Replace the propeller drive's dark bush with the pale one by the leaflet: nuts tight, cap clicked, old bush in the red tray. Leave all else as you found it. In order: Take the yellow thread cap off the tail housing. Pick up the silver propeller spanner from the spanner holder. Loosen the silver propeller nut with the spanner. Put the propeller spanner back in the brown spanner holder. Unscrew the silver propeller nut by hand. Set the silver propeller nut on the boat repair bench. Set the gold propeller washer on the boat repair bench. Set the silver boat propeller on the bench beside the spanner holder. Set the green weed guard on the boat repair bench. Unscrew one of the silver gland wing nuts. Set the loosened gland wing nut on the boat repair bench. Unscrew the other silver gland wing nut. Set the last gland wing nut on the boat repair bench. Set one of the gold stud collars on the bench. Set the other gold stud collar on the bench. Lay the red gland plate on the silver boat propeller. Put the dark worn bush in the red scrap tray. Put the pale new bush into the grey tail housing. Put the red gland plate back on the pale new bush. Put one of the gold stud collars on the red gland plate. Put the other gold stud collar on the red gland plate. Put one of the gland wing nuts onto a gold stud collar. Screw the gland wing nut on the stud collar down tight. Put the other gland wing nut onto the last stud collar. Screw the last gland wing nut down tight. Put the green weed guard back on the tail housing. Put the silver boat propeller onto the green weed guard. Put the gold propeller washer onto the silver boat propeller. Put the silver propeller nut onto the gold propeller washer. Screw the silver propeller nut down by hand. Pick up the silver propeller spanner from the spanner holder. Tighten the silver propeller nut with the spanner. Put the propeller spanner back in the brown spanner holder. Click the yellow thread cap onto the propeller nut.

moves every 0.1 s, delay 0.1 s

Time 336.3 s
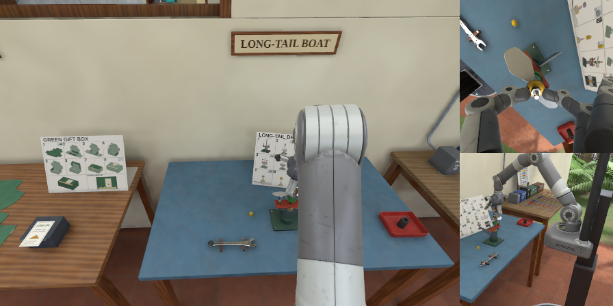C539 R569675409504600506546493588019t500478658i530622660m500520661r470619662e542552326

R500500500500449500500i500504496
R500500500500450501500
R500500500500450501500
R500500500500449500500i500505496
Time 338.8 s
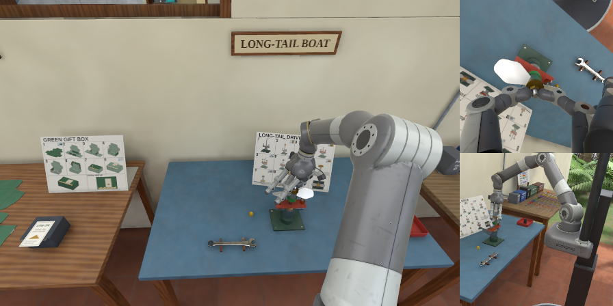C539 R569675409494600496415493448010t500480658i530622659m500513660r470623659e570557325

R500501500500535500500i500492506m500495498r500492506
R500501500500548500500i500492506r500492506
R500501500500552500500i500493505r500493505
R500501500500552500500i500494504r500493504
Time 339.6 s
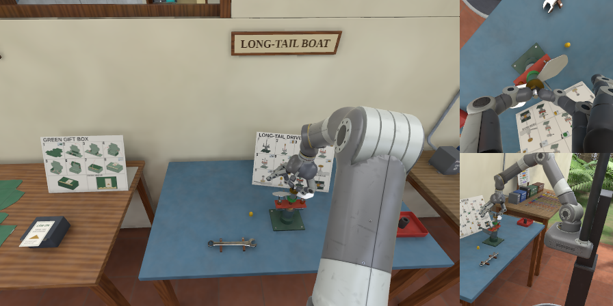C539 R569675410495600505424493564010t500481658i530609669m500514660r470608669e560552324

R500501499500552500500t500505498i500496502m500493497r500497503
R499501499500551500500i500494504m500492496r500495503
R499501499500551500500i500493504m500491496r500492504
R499501499500551500500i500492504r500494503
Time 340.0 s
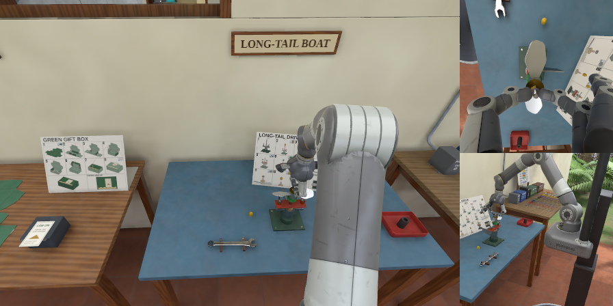C539 R569675410500600508492492599010t500481658i530606671m500514660r470606671e551551324

R499501499500551500500i500494503r500493504
R499502499500552500500i500495503
R499502499500552500500
R499502499499552500500i500497501r500497501
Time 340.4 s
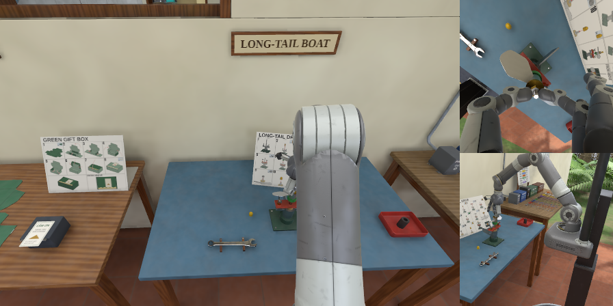C539 R570675410505600506566492575010t500481658i530598675m500514661r470598675e541552327

R499502499499553500500
R499502499500555500500e475513510
R499502499500556500500
R499502499500557500500
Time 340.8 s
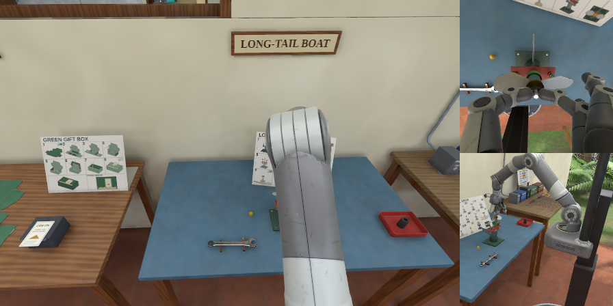C539 R570675409507600500600493503009t500481658i530595676m500514661r470595676e531556330

R499502499500557500500
R499502499499556500500
R498502499499556500500
R498502499499557500500
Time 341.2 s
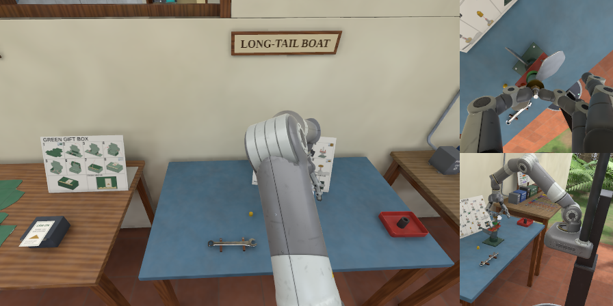C539 R570675409504600495566493425009t500481658i530595676m500514661r470595676e523563335

R498502499500551500500
R499502500500530500500
hold
R499502500499501500500
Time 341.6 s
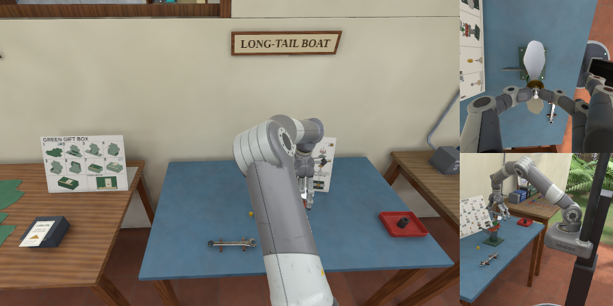C539 R569675409500600493502493400009t500481658i530595676m500514661r470595676e518568338

hold
hold
R500500500500500500500
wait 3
R499501500500499500500t500504498m500493496
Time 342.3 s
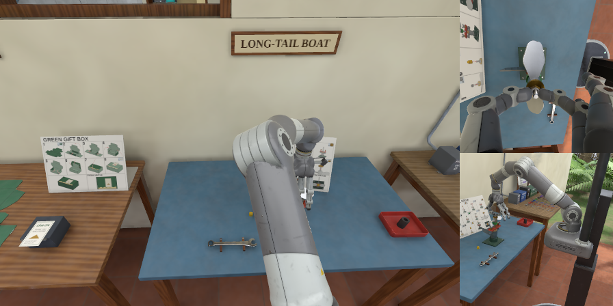C539 R569674409500600493501493400009t500481658i530595676m500514661r470595676e518568338

R499502500500497500500t500502499m500497498
R499502500500496500500t500499500m500501500
R499502500500493500500t500498500m500502500
R499501499500474500500t500496500m500504500
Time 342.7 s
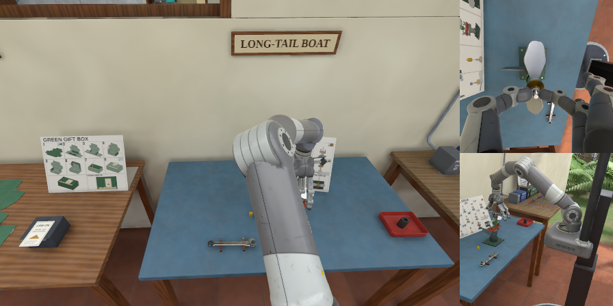C539 R569675409500600493506493400010t500481658i530595676m500514660r470595676e518568338

R500501499500453500500t500495500m500505500
R501500500500445500500t500495500
R501500500500444500500t500498500i500508496m500504500r500508496
R500499500500444500500t500501500i500519490m500502500r500516491
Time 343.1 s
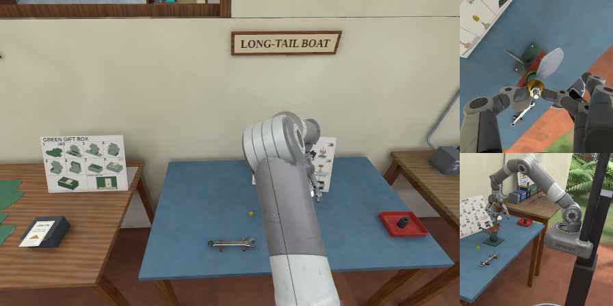C539 R569675409504600494560493420019t500477658i530595676m500518660r470595676e522563335

R500499501500444500500i500520488r500517491
R500500500500444500500i500519488r500516490
R500500500500445500500i500513490r500513491
R500499500500446500500i500509493r500512491
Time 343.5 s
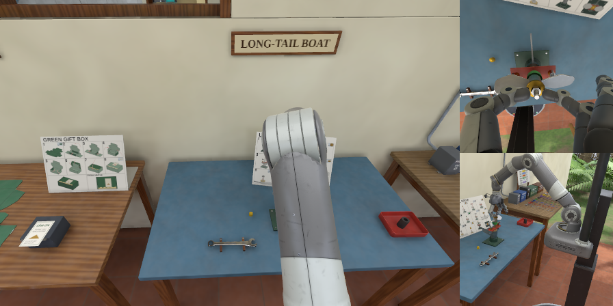C539 R569675409507600500600493505020t500477658i530618663m500520660r470614665e530557331

R500499501500447500500
R500500500500447501500i500503498r500505496
R500500500500447501500
R500499500500448500500
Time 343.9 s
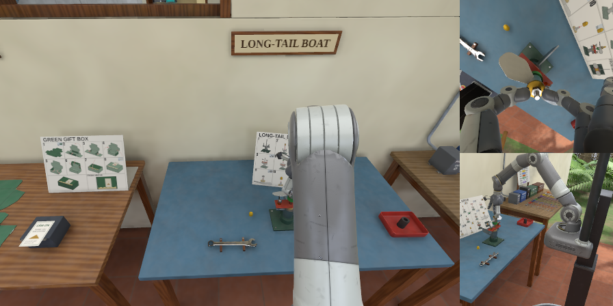C539 R569675409505600505563493577020t500477658i530625657m500520660r470624657e539553327

R499500499500449500500
R500500500500449500500i500502498
R501500500500450501500i500502498
R500500500500450501500
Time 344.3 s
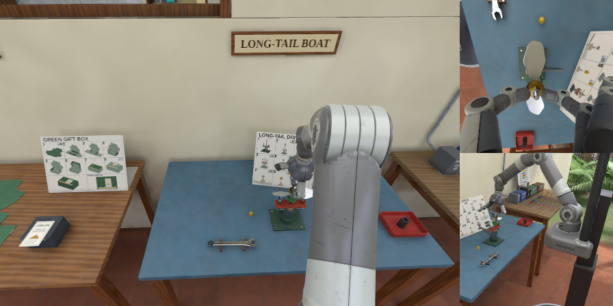C539 R569675410500600507489493599020t500477658i530623659m500520660r470625657e549551325

R500500500500449500500
R500500500500449500500
R500500500500450500500i500503497
R500500500500450500500
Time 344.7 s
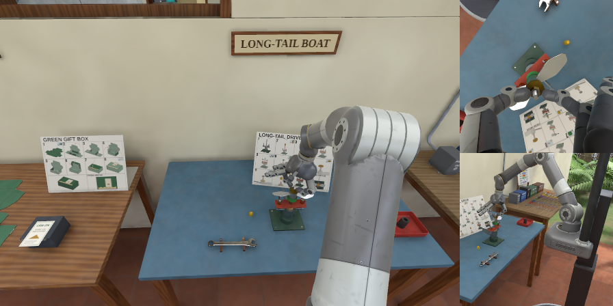C539 R569675409495600505428493569020t500477658i530623659m500520660r470625657e559552324

R499500499499450500500
R500500500499450500500
R500501500500449501500
R500500500500449501500
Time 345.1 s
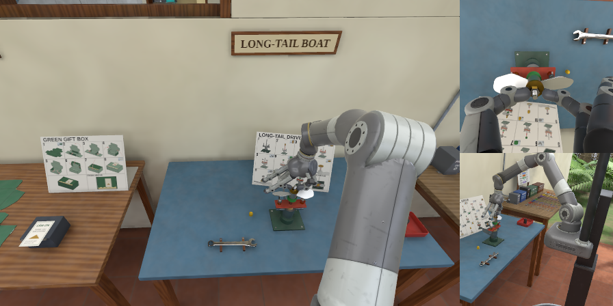C539 R569675409493600499401493489020t500477658i530622659m500520660r470625657e566555325

R500500499500463500500
R500500500500484500500
hold
hold
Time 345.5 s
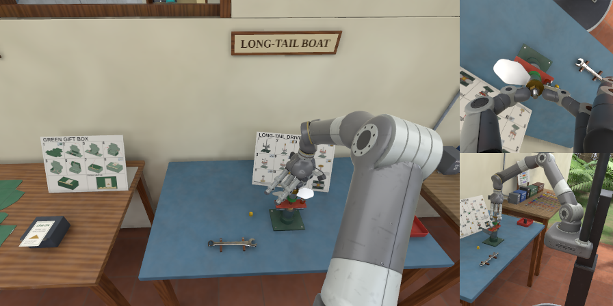C539 R569675409494600496415493448020t500477658i530622659m500520660r470625657e571557325

Rt500505500i500502498m500495500
hold
Rt500505500m500495500
Rt500499500i500503497m500495500
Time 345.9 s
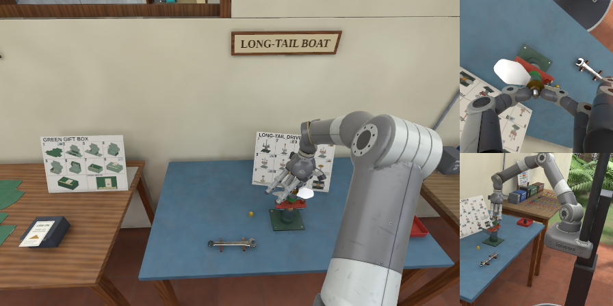C539 R569675409494600496415493448013t500480658i530621660m500516660r470625657e571558325

Rm500495500
Rm500498499
Rt500503498i500503497m500498498
Rt500505498i500500499m500497498r500497503
R500501500500505500500i500498502m500497498r500494505
